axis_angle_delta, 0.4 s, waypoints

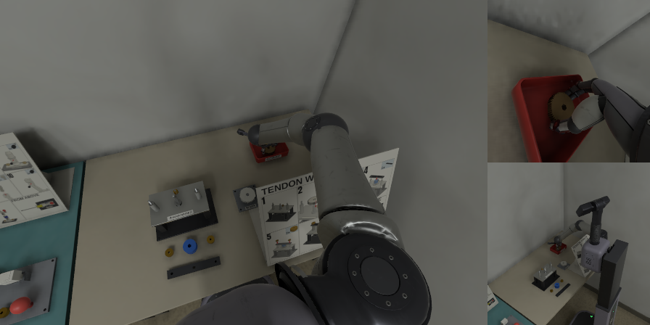R 563 -344 17, 0 0 -100, 38 -92 0, 52, tips 12 6 105, 20 71 105, 5 71 105, -9 36 47. Base. Head -24 57. Camera 115 -30 742, 49 -22 -84, -41 -91 0

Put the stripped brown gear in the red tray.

position: -0.2 0.3 4.7; rotation: 0.02 0.04 -1.00 3.8; gripper: 6.4; thumb: 0.0 -0.5 0.0; index: 0.0 0.7 0.0; middle: 0.0 0.6 0.0; ring: 0.0 -0.2 0.5
base: 0.0 0.0 0.0
head: 0.0 -0.1
